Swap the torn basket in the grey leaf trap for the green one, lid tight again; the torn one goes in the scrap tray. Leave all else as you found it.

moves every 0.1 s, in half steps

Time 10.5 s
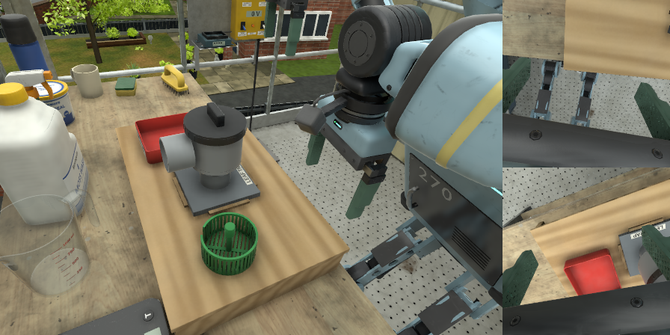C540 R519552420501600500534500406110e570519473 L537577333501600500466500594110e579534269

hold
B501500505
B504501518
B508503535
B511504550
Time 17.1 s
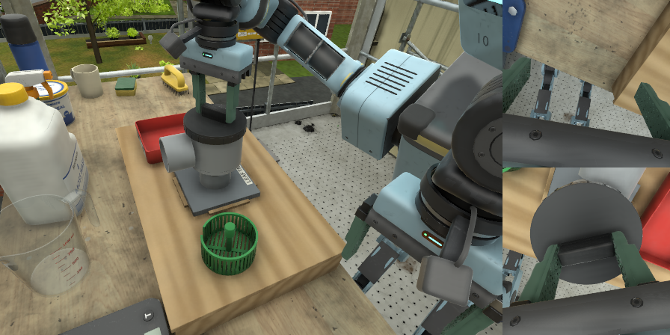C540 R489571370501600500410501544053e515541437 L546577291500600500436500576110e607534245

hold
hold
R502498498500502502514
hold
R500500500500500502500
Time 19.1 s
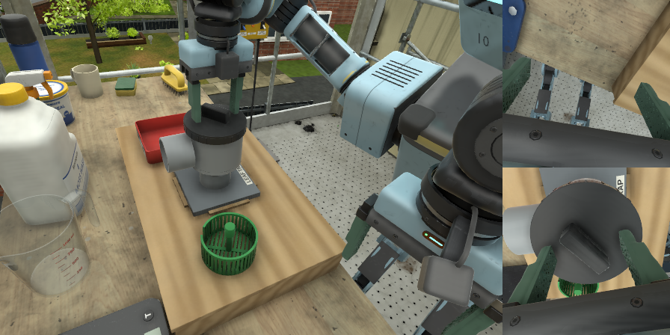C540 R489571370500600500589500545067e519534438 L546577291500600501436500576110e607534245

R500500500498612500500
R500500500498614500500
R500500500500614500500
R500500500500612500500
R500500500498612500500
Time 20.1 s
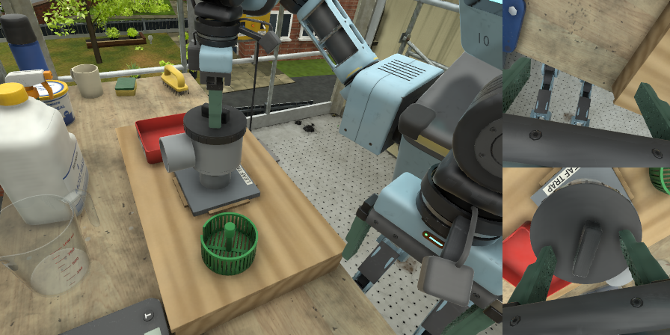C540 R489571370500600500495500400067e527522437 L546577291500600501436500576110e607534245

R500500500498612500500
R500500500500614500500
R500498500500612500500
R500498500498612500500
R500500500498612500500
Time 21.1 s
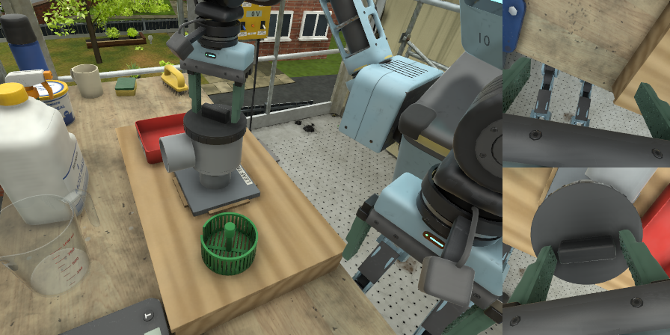C540 R489571370500600500407500537067e537510430 L547577291500600501436500576110e607534245

hold
hold
hold
R500500500500500500472
hold
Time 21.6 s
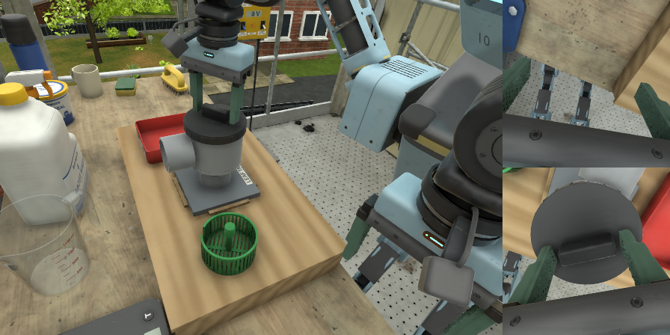C540 R489570370500600500410500544067e537510431 L546577291500600501436500576110e607534245

hold
hold
R500500500500492500500
R500500500500474500500
R500500500500448500500
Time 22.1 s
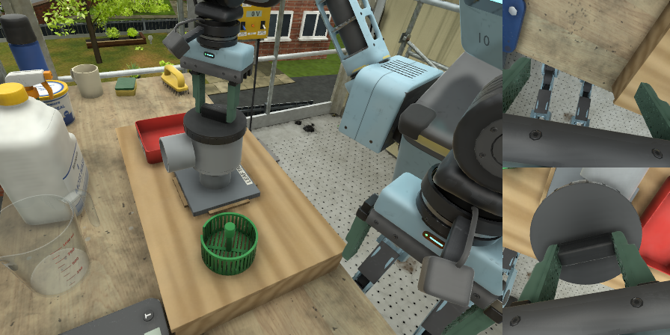C540 R489571370500600500407500536053e536511431 L546577291500600501436500576110e607534245

R500500500502418500500
R500500500502396500500
R500500500502388500500
R500500500502388500500
R500500500502388500500
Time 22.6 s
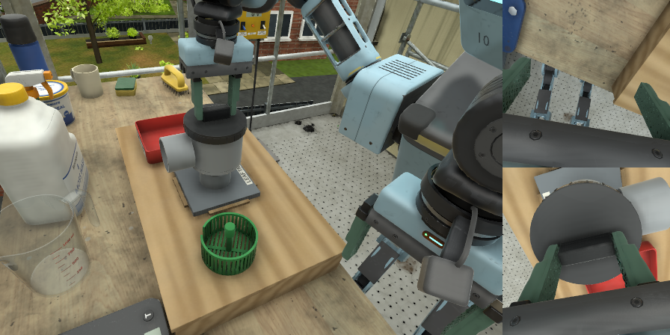C540 R489570370500600499414500449053e528521436 L546577291500600500436500576110e607534245

R500500500502388502500
R500500500502388502500
R500500500502388502500
R500500500502388502500
R500500500502388502500
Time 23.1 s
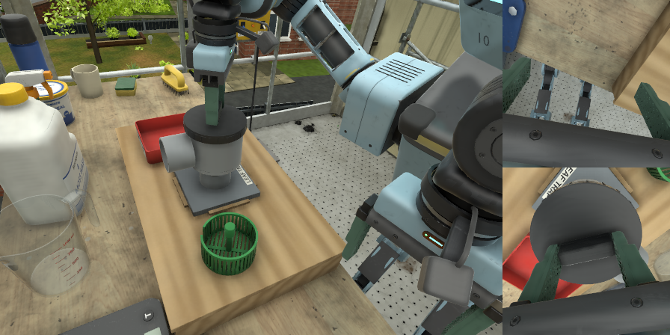C540 R489570370501600499501499400053e523529438 L546577291500600500436500576110e607534245

R500500500502388502500
R500500500502388502500
R500500500501388504500
R500500500501388504500
R500500500502388502500
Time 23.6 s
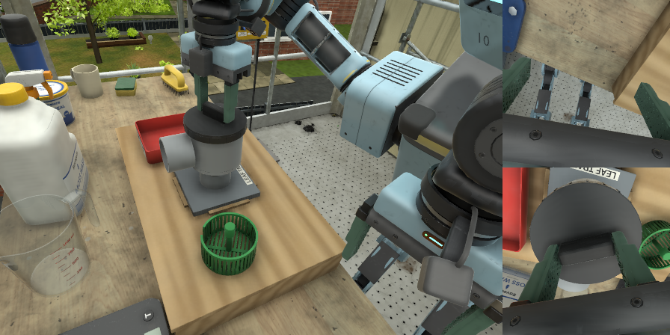C540 R489570370501600500586499450053e520533438 L546577291500600500436500576110e607534245

R500500500502388502500
R500500500501388504500
R500500500499388504500
R500500498499388504500e490518500
R500500498499388504500
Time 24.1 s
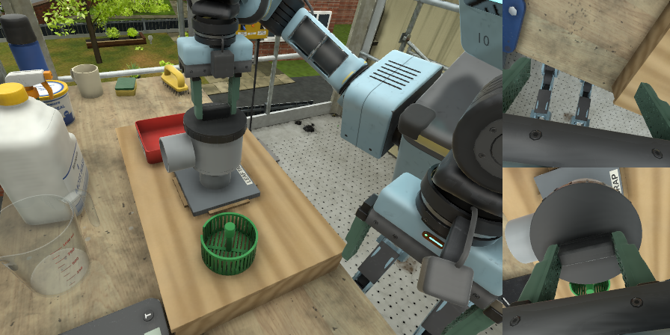C540 R489570370502600500587498549053e517537438 L546577291500600500436500576110e607534245

R500500498499388504500
R500500498499388504500
R500500498499386504500
R500500498499386504500
R500500498498388502500
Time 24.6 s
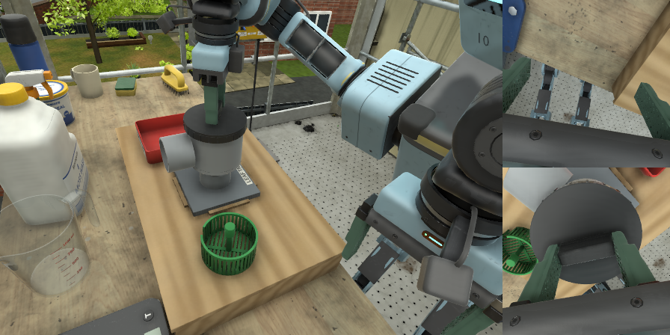C540 R489570370501600501502499600053e515539437 L546577291500600500436500576110e607534245

R500500498498398502500
R500500498498422502500
R502498498498448502500e496510501
R502494500498476502500
R500492500
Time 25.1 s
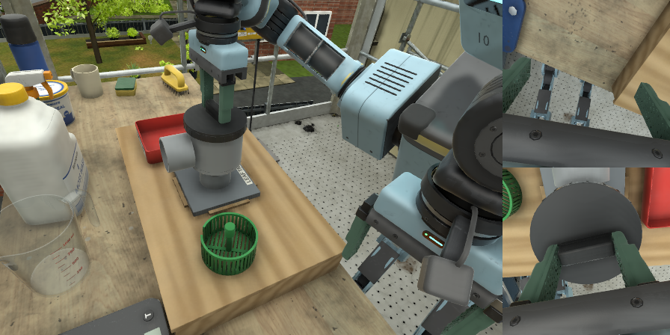C540 R489569370500600500444500583053e514541437 L546577291500600500436500576110e607534245

R500494498500500500500
hold
hold
hold
R500484500
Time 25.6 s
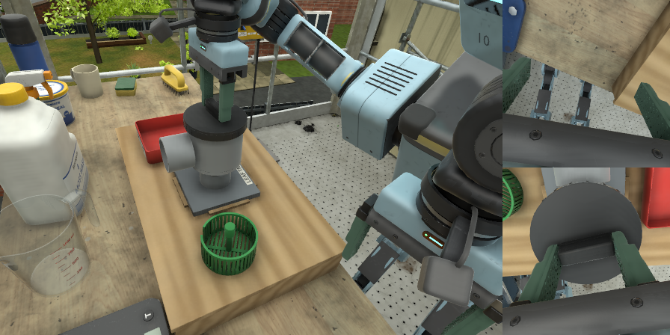C540 R489569370500600500443500582053e514541437 L546577291500600500436500576110e607534245

R505470497
R525464484e512462488
R550466468
R576478449
R593494436
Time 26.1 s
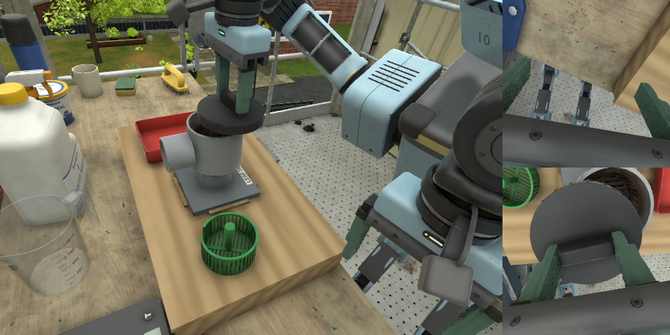C540 R498561363499600500443500582053e517532433 L546577291500600500436500576110e607534245

R597508434
R595520436
R583544444
R567568453
R546594468
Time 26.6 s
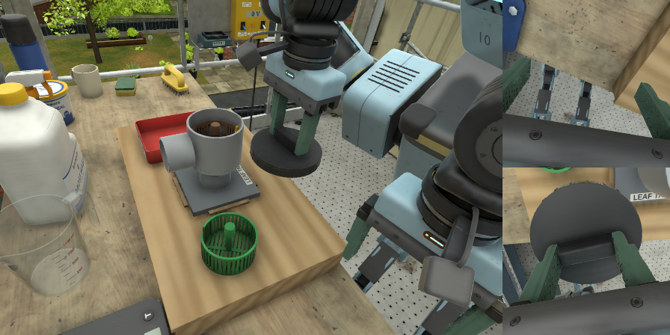C540 R521570347499600500443499582053e518523423 L547577291500600500436500576110e607534245

R528610479
R512618490
R505616497
R502600500
R500576500e478530488
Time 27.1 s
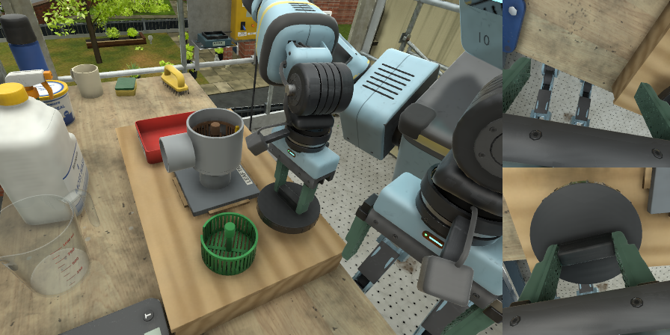C540 R525597344500600500443499582053e512529418 L546577291500600500436500576110e607534245

R500552500e483524491
R500534500e489514494
R500516500e496504497
Re498500500
hold
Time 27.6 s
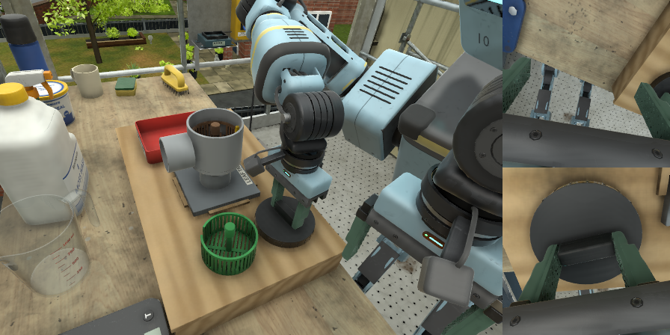C540 R525607344500600500443499582053e509532417 L546577291500600501436500576110e607534245

hold
R500502500500500498514
hold
hold
hold
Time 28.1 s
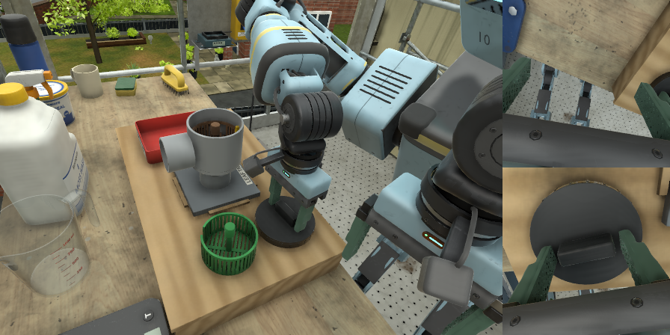C540 R525608344500600500443500582067e509532417 L546577291500600501436500576110e607534245

R500496500
R500482500
R498462500
R498430500
R498402502500500500475
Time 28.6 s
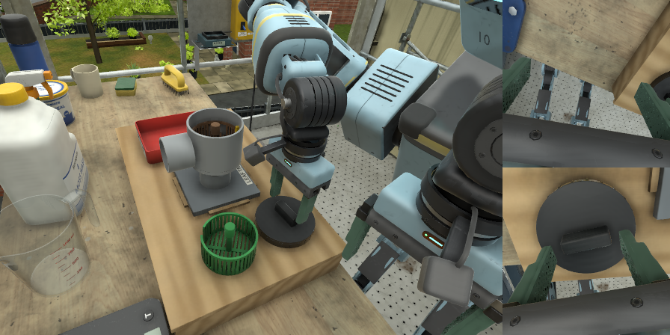C540 R525599344500600500443500582067e511530419 L546577291500600501436500576110e607534245

R491386506
R481386515
R465394526
R449408537
R430432548
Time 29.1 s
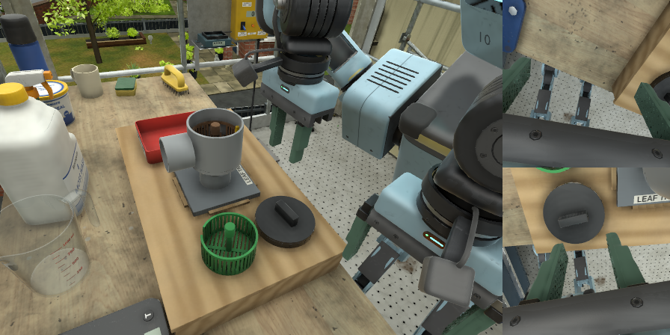C540 R518571350500600500443500582042e517526426 L546577291500600501436500576110e607534245

R415452556
R405476564
R400494567502500502500
R410520561
R428542548
